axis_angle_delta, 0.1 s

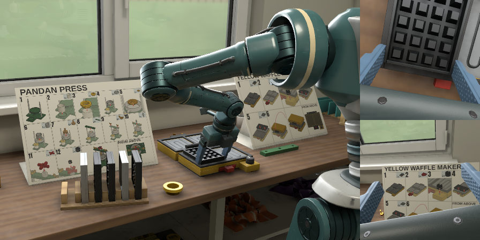R 488 -221 393, 89 44 -7, 45 -88 13, 110. L 394 274 55, 35 11 -93, 31 -95 0, 92. Base. Camera -841 688 563, 93 -23 -29, -23 -97 3

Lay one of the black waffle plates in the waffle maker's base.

right position: 0.0 0.0 0.0
left position: 0.0 0.0 0.0; gripper: 10.7
base: 0.0 0.0 0.0
